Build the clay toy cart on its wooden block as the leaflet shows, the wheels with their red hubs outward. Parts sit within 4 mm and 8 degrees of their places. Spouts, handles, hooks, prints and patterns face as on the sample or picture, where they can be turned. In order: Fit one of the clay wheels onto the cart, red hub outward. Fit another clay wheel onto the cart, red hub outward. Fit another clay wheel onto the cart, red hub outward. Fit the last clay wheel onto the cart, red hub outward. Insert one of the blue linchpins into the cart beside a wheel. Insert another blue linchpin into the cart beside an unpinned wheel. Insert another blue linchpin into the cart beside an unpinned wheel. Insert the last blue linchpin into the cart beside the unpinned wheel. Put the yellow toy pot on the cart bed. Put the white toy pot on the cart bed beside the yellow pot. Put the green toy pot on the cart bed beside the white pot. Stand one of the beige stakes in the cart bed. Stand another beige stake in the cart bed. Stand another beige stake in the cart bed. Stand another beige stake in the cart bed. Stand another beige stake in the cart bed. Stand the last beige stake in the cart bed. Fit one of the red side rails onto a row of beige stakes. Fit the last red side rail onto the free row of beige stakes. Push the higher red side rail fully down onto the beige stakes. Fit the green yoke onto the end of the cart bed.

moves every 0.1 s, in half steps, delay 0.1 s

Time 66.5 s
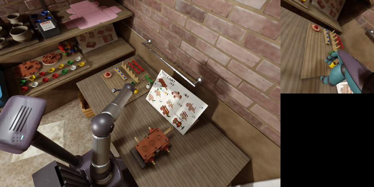C554 R478737424500600500490500600047t515516624i524578626m506578625r490540566l479539559e462650318

R500498496
hold
hold
B500503500
B500510500
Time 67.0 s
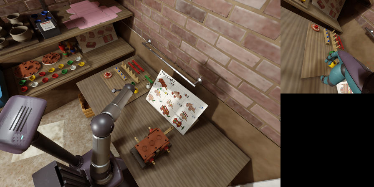C554 R478737423500600500490500600047t515516624i524578626m506578625r490540566l479539559e462650318

B500521500
B500532500
B500542499
B500550499
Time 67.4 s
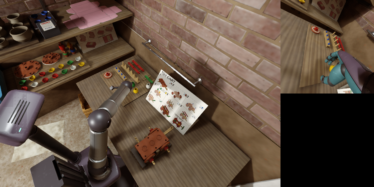C554 R471737433500600500490500600047t515516624i524578626m506578625r490540566l479539559e455650328

B500557499
B499563499
B499567499
B500568499
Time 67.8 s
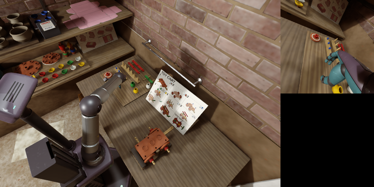C554 R456737454500600500490500600047t515516624i524578626m506578625r490540566l479539559e439650349

B500568500
B500567499
B500564499
B500559499
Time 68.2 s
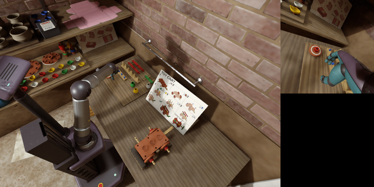C554 R438737480500600500491500600047t515516624i524578626m506578625r490540566l479539559e423650372

B500552500
B499544500
B500535499
B500525499
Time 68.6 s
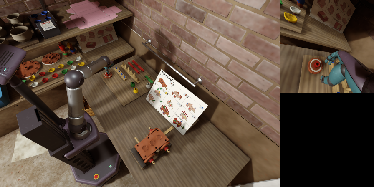C554 R428737493500600500491500600047t515516624i524578626m506578625r490540566l479539559e411650388

B500513500
hold
hold
hold
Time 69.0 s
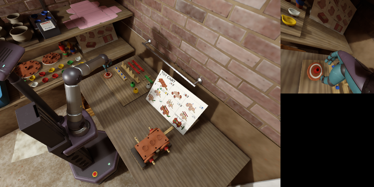C554 R427737495500600500491500600047t515516624i524578626m506578625r490540566l479539559e409650390

hold
hold
hold
hold
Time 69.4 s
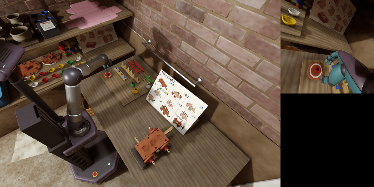C554 R427737495500600500491500600047t515516624i524578626m506578625r490540566l479539559e409650390

R496514500
R492532503
R489554504
R489564504
R493564501
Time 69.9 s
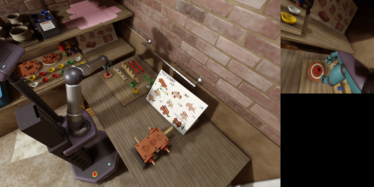C554 R425745496500600500491500600047t515516624i524578626m506578625r490540566l479539559e411652394

R496554500
R499544497
R499538497
R501524498
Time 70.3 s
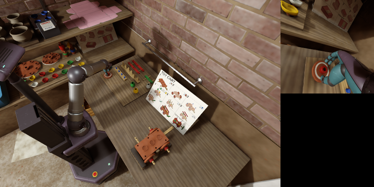C554 R425754497500600500491500600047t515516624i524578626m506578625r490540566l479539559e413654397

R501510498
hold
hold
hold
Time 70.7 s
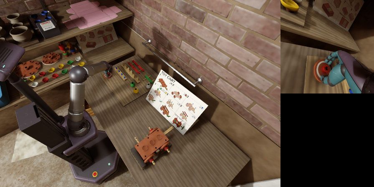C554 R425755497500600500491500600047t515516624i524578626m506578625r490540566l479539559e414654398

Rt500505500i500494499m500495500
Ri500494500
Rt500505500i500494500m500495500
Rt500504500i500495500m500495500
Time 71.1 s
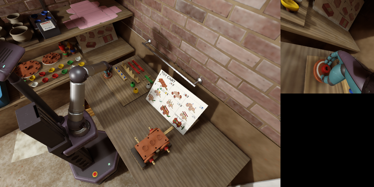C554 R425755497500600500491500600038t515520624i524573626m506573625r490540566l479539559e414654398

Rt500504500i500494500m500495500
Rt500504500i500494500m500495500
Rt500505500i500494500m500495500
Rt500505500i500493500m500495500
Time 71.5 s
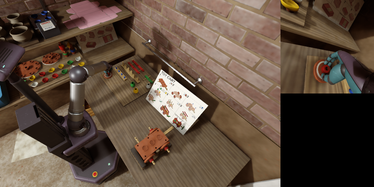C554 R425755497500600500491500600028t515524624i524567626m506567625r490540566l479539559e414654398

Rt500505500i500493499m500495500
Rt499500500i500492499m500495500
Rt500505499i499495499m500498499
Rt501517495i498492497m500494497r500500498l500500499
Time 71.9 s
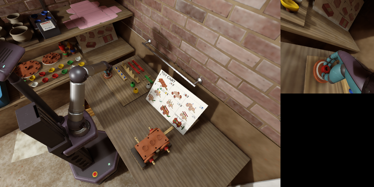C554 R425755497500600500491500600023t515525625i524562626m506563626r490540566l479539559e414654398

Rt503528491i498488496m500490495r500500497l501500497
Rt504531489i498486495m500488495
Ri498485495r500500497
Rm499487495r500500497l501500498
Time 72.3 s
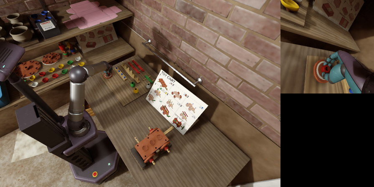C554 R425756497500600500491500600020t515528624i525562626m507563625r490540563l479539556e414654398

Rl500500498
Rr500500497l500500498
Rl500500498
Rr500501497l500501498
R499496497
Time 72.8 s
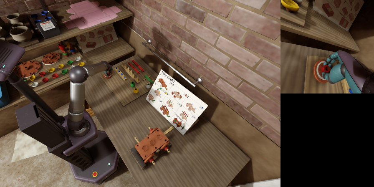C554 R425755497500600500491500600019t515528624i525562626m506562625r491540559l479540553e414654398

R499478497
R501458494498498499500r499501498l500501498
R510442478492498494500
R520442456482500487500
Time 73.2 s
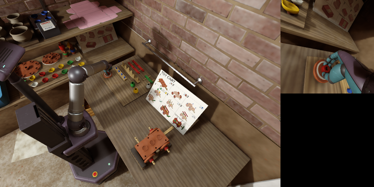C554 R426749495502600497490503599019t515528624i525562626m506563625r490542556l478541551e412653396

R533458425475500482500m500487494r500502499
R545476400472500479500
R552490383470500478500
R554494380469500477500
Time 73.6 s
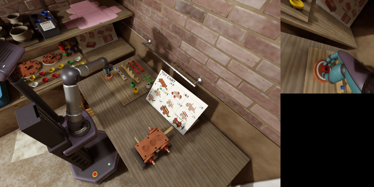C554 R433745480512598483491518598019t515528624i525562626m506563625r490543556l478541551e406648388

R554496380468498479500
R555496378468498479500
R555496378470498480500
R555498378470500478500
